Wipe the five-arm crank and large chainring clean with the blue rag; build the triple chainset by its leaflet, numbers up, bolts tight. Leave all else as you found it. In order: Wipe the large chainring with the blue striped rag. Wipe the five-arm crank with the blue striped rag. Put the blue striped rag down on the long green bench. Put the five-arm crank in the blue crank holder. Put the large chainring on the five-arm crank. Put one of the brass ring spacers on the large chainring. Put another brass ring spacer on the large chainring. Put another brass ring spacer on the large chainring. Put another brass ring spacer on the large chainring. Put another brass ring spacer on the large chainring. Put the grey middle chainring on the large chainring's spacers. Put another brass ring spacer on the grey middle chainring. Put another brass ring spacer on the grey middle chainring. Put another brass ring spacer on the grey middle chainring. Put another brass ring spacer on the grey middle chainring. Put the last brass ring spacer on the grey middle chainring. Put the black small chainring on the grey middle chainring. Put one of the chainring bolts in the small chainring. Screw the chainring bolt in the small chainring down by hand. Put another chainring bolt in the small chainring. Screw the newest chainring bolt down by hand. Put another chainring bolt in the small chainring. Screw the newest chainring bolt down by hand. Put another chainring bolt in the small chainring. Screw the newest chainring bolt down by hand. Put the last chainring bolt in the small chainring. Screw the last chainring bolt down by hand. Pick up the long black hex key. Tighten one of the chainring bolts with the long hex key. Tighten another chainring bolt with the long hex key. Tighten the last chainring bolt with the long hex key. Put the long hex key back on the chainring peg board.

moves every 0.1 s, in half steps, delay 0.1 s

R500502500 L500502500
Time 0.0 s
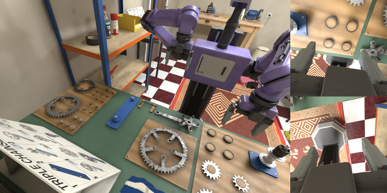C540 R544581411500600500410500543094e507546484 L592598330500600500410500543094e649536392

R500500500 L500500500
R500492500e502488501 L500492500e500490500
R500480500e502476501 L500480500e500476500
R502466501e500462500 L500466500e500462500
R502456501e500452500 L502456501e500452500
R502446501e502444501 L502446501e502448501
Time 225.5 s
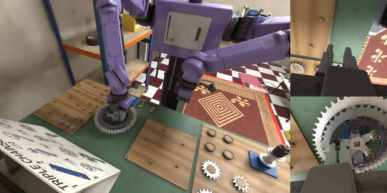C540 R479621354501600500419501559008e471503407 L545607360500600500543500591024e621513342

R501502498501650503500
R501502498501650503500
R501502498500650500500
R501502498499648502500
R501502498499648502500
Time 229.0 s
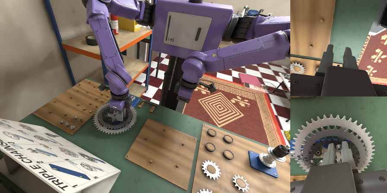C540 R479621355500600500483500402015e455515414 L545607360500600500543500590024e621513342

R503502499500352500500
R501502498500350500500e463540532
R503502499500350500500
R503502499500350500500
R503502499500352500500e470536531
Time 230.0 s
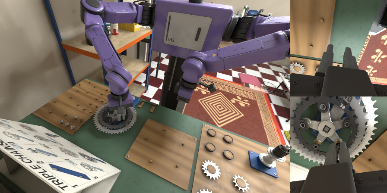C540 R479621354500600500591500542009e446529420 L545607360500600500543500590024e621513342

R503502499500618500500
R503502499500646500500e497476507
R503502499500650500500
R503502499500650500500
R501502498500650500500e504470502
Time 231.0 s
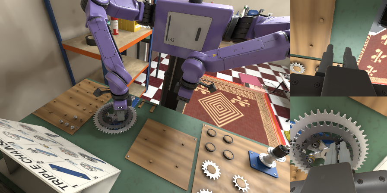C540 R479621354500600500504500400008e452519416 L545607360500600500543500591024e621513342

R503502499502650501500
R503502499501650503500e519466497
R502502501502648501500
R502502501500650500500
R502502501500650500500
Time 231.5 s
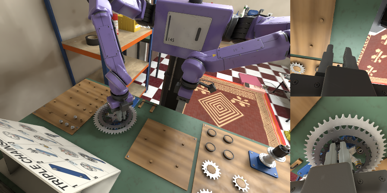C540 R479621354500600500412500453008e459511412 L545607360500600500543500590024e621513342

R503502499500650500500e534468491
R501502498502648501500
R503502499502648501500
R501502498502648501500e541474489
R501502498499650502500
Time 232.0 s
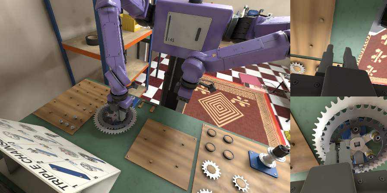C540 R479621354501600500419501558008e470504408 L545607360500600500543500590024e621513342

R501502498499650502500
R501502498499650502500e541484491
R501502498500648500500
R501502498500648500500
R501502498500648500500
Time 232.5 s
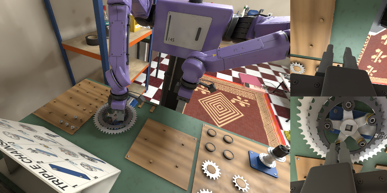C540 R479621355501600499517500598008e483499404 L545607360500600500543500590024e621513342

R501502498502648501500
R503502499502648501500e538500492
R501502498502640501500
R501502498499600502500
R501502498499552502500
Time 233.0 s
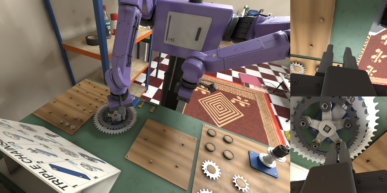C540 R479621355501600500595499530008e495499402 L545607360500600500543500590024e621513342

hold
hold
hold
R503502499500450500510
R503502499500400500507
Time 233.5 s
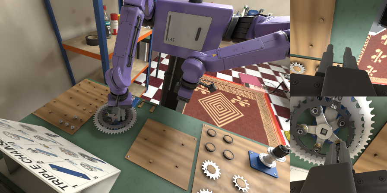C540 R479621355500600499598500518009e498499401 L545607360500600500543500590024e621513342

R503502499500362500500e425498514
R501502498500352500500
R501502498500350500500
R501500498500350500500
R501500498500352500500e420510520
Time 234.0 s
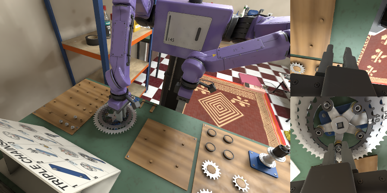C540 R479621355501600500537500593015e488499403 L545607360500600500543500590024e621513342

R503502499500352500500
R503502499500352500500
R501502498500350500500e419520526
R501502498500352500500
R501502498500352500500
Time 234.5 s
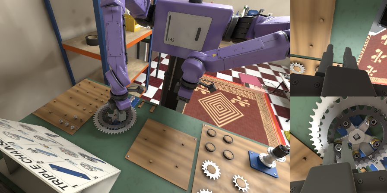C540 R479621355501600500433500574015e475501406 L545607360500600500543500590024e621513342

R503502499500352500500e427532530
R503502499500350500500
R503502499500350500500
R501502498500352500500e437538532
R501502498500352500500
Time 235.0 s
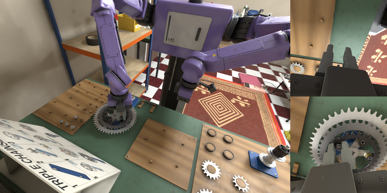C540 R479621355500600501404501472015e463508410 L545607360500600500543500591024e621513342

R501502498500352500500e442540534
R501502498500350500500
R503502499500352500500e449544533
R503502499500352500500
R503502499498352499500
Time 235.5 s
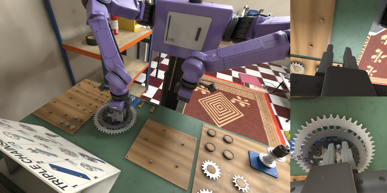C540 R479621355500600501482501402015e454516414 L545607360500600500543500590024e621513342

R501502498498350499500e463534530
R503502499500350500500e463540532
R501502498500350500500
R501502498500352500500
R501502498500352500500e472530529
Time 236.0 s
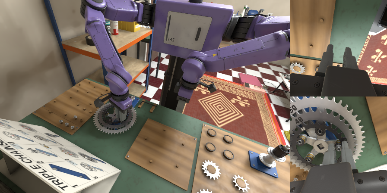C540 R479621354500600500581500441015e449524417 L545607360500600500543500590024e621513342

R503502499500350500500
R503502499500350500500e475532528
R503502499500366500485
R503502499500450500500
R503502499500546500500e490494513
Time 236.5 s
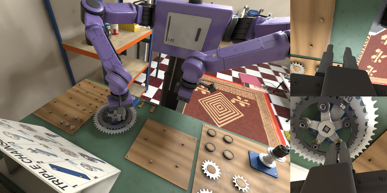C540 R479621354500600500591500542009e446530420 L545607360500600500543500590024e621514342

R503502499500618500500
R503502499500644500500e493482510
R503502499500650500500
R503502499500650500500
R503502499500650500500e504470502
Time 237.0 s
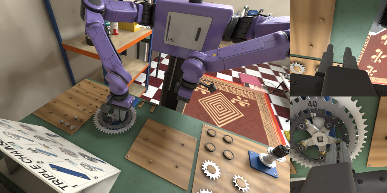C540 R479621354500600500591500460008e447527419 L545607360500600500543500590024e621513342

R503502499502650501500
R503502499502650501500e506472501
R503502499502650501500
R501502498502648501500
R500502500500648500500e512466498
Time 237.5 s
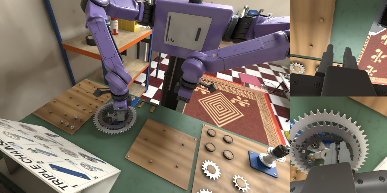C540 R479621354500600500503500400008e452519416 L545607360500600500543500590024e621513342

R500502500502648501500
R503502499502650501500e517468496
R503502499502650501500
R503502499500650500500e524466495
R503502499499650502500
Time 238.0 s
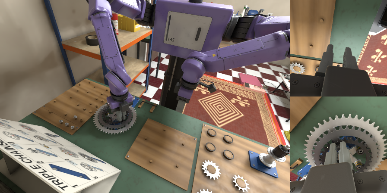C540 R479621354500600500412501453008e459512412 L545607360500600500543500591024e621513342

R503502499500650500500
R503502499502648501500e536470492
R501502498502648501500
R501502498502648501500
R501502498499650502500e541476491
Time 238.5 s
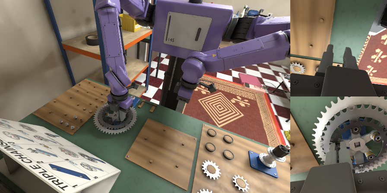C540 R479622354501600500419500558008e469504408 L545607360500600500543500591024e621513342

R501502498499650502500
R501502498499650502500
R501502498500648500500
R501502498500648500500
R501502498500648500500e538492492
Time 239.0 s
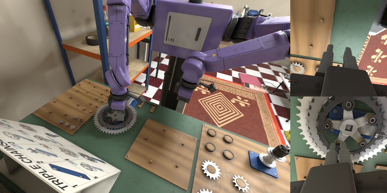C540 R479622355501600500517500598008e482500404 L545607360500600500543500590024e621513342

R501502498502648501500
R501502498501648503500
R501502498501642503500
R501502498499600502500
R503502499500552500500
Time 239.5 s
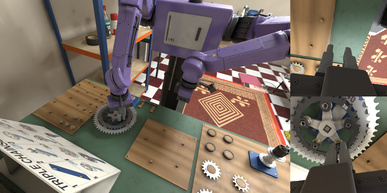C540 R479622355500600500595500530009e495499401 L545607360500600500543500591024e621513342

R503502499500516500500
Re474498504
hold
hold
hold
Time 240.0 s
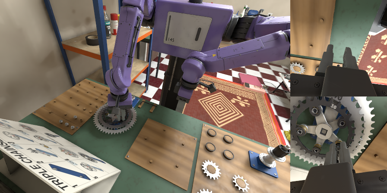C540 R479622354500600500599500517009e497499401 L545607360500600500543500590024e621513342

R503502499500500500518
hold
hold
hold
R499498497500494500500
R487484499500470500500
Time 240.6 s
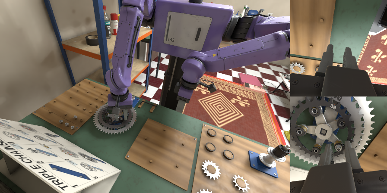C540 R479622355500600500599500517027e497499401 L545607360500600500543500590024e621513342

R471468503500440500500
R446470505500406500500
R427482508500380500500
R415496510500366500500
R413500511500360500500e372514541
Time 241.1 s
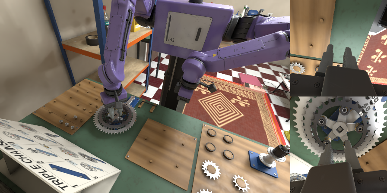C540 R471617355500600500579500561027e488496405 L545607360499600500543500590024e621513342

R412500508500360500500e373522548
R414502509500360500500e375530553
R413502511499360502500e384538557
R413502511499360502500
R411502510499360502500
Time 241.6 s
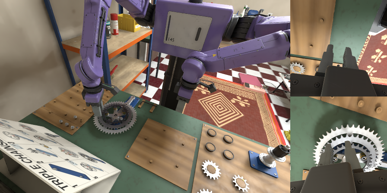C540 R452617358501600500487500599027e465500413 L545607360499600500543500590024e621513342

R411502510500360500500
R413502511500358500500
R415504512500358500500e425564559
R417514510499360502500e433572554
R424528509499362502500
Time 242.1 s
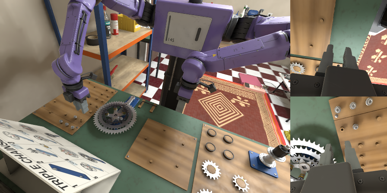C540 R433617360501600500407501537027e448510424 L545607360500600500543500590024e621513342

R447550506499370502500
R472564503500384500500
R494552499500420500500
hold
R505508498
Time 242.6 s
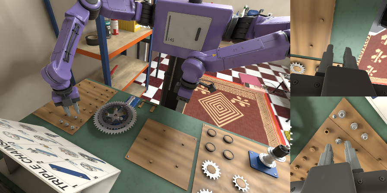C540 R421626362501600501414501450027e441524428 L545607360500600500543500590024e621513342

hold
hold
hold
hold
R505500498
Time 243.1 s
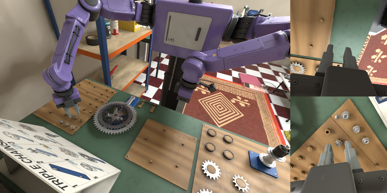C540 R421627362500600500416501445027e441525428 L545607360500600500543500590024e621513342

hold
hold
hold
R503510499
R503518499499500502500
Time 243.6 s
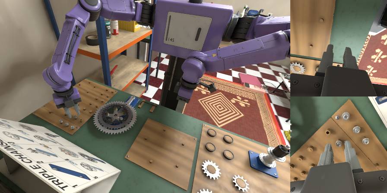C540 R422627361500600500416501445027e441525427 L545607360500600500543500590024e621513342

R502524501
R502522501
hold
R504508500500500500473
hold
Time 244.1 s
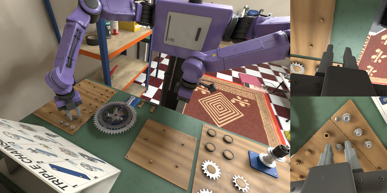C540 R422631361500600500416500445022e442527426 L545607360500600500543500590024e621513342

hold
hold
R503498499500496500500
R502478501500476500500
R502454501500450500500
R504432500500414500500e477486544
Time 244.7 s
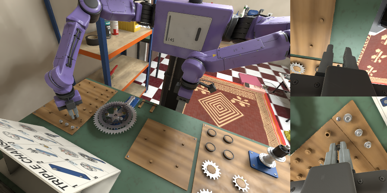C540 R422630362500600500421500439009e442526427 L545607360500600500543500590024e621513342

R511426500500384500500e475490548
R528436501500366500500e476496546
R548454501500360500500e481498540
R569474501500358500500e484504532
R580488501500358500500e486510527
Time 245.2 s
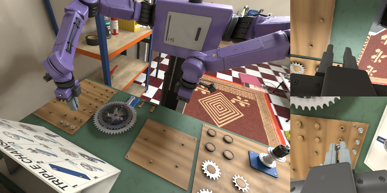C540 R427616362500600499497499400009e438522434 L545607360500600500543500590024e621513342

R585498504500358500500e489512521
R585502504500358500500e490516519
R585502504500358500500e491516516
R586502502500358500500e492518514
R584502503500356500500e493518510
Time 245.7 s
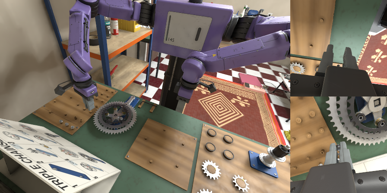C540 R444615363500600499586500449009e437523436 L545607360500600500543500591024e621513342

R582504502500358500500e494520508
R573512503501370498500e495528502
R558520501501390498500e494530504
R537520500500428500500
hold
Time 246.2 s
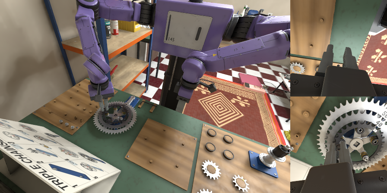C540 R459617363501600500591499542009e437527434 L545607360500600500543500590024e621513342

R506504501500490500500
R503500499
hold
hold
R501506498
R500512500
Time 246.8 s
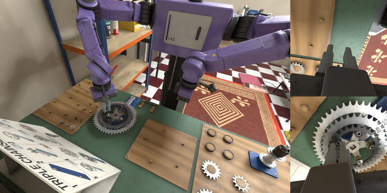C540 R461618363501600500587499550009e438528434 L545607360500600500543500590024e620513342

R500516500499500502500
R500516500
hold
hold
R503504499
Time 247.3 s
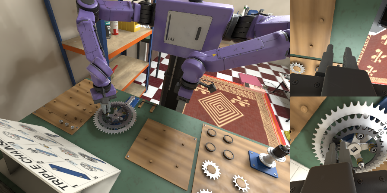C540 R460620363500600500587500550009e438529433 L545607360500600500543500590024e620513342

hold
hold
R503504499500550500500
R503504499500600500500
R503504499500640500500e499482506
R503504499502648501500
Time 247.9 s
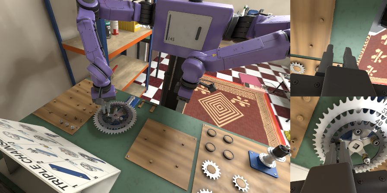C540 R460620363500600500598500518009e438528433 L545607360500600500543500590024e620513342

R503504499502650501500e500486504
R503504499502650501500
R501504498500650500500
R501504498500650500500e504476500
R501504498500650500500
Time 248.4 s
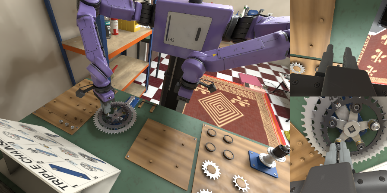C540 R460620363500600500559500419009e440522430 L545607360500600500543500590024e621513342

R503504499502650501500e504480500
R503504499502650501500
R503504499502648501500
R503504499500648500500e510474496
R503504499500650500500
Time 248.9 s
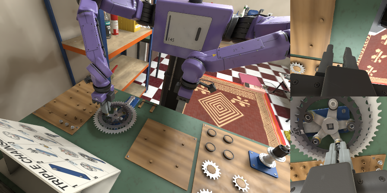C540 R460620363500600500454500411009e444516427 L545607360500600500543500590024e621513342

R503504499500650500500
R503504499500650500500e523468488
R503504499502650501500
R503504499502650501500e526472485
R503504499500650500500
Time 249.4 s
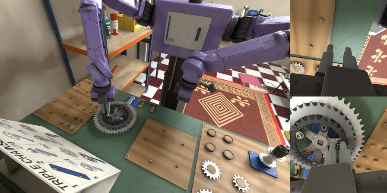C540 R460620363500600500400500503009e451508422 L545607360500600500543500591024e621513342

R503504499500648500500
R503504499500648500500
R503504499500648500500e538478482
R503504499500650500500
R503504499500650500500
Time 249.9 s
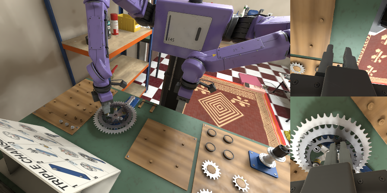C540 R460621363500600499459501591009e462501415 L545607360500600500543500591024e621513342

R503504499500650500500
R503504499500648500500e536492481
R503504499502648501500
R503504499502648501500
R503504499500650500500
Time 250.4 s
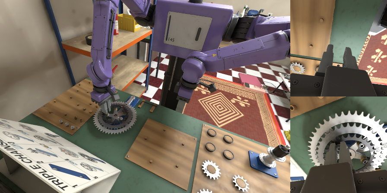C540 R460621363500600500564500577009e474497410 L545607360500600500543500590024e621513342

R503504499500642500500
R503504497500600500500
hold
hold
R501504498500502500500
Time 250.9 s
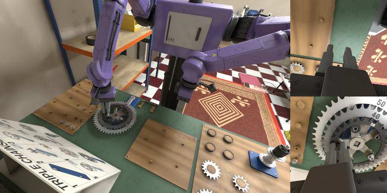C540 R460621363500600500599500510009e484497405 L545607360500600500543500590024e621513342

hold
R501504498500492500510
R503502499502448501506
R503502497500400500500
R503500497500364500500
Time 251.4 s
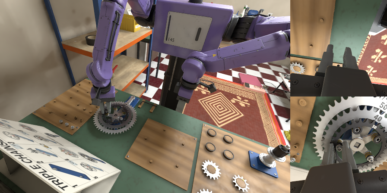C540 R460621363500600500597500524015e483497406 L545607360500600500543500590024e621513342

R503502499500354500500e424506531
R503502499500352500500
R503502499500352500500
R501502498500350500500
R501502498500350500500e423520539
